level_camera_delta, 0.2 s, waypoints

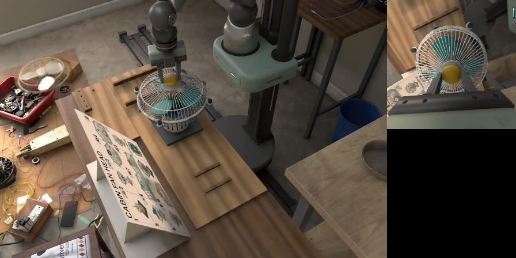R -108 727 856, 0 100 0, 98 0 22, 45. Base. Camera 1797, -3 76 65, 100 4 0

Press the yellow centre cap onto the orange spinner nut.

R500504500500500500490 B500500500
